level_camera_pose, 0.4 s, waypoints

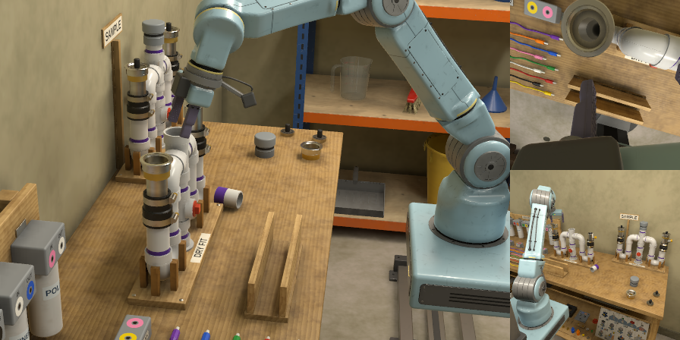R -106 571 1386, -29 95 -12, -33 2 94, 72. Base. Camera 903, 1 42 91, 100 -3 0
R473643596471595488467502594072 B500500500

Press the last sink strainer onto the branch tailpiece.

R488654628477597489478505597072
